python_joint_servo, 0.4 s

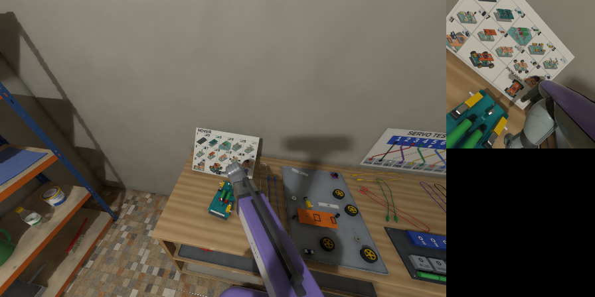R joints -24 83 50 -26 -55 40, 645 204 926, -1 -6 -100, 99 -13 0, 42, tips 15 6 122, 15 90 122, 6 36 87, -9 31 78, -18 32 70. Torso joints 691. Base. Camera 45 186 1680, 75 13 -65, 17 -99 0
arm.servo_j([-0.421, 1.455, 0.050, -0.454, -0.960, 0.703])
arm.gripper.move(0.042)
arm.move_thumb(0.015, 0.006, 0.122)
arm.move_index(0.015, 0.090, 0.122)
arm.move_middle(0.006, 0.036, 0.087)
arm.move_ring(-0.009, 0.031, 0.078)
arm.move_little(-0.018, 0.032, 0.070)
torso.move(0.691)
base.move(0.000, 0.000, 0.000)

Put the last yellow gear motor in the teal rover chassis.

arm.servo_j([-0.095, 1.426, 0.007, 0.032, -0.771, 0.175])
arm.gripper.move(0.043)
arm.move_thumb(0.015, 0.005, 0.122)
arm.move_ring(-0.009, 0.031, 0.077)
arm.move_little(-0.018, 0.032, 0.071)
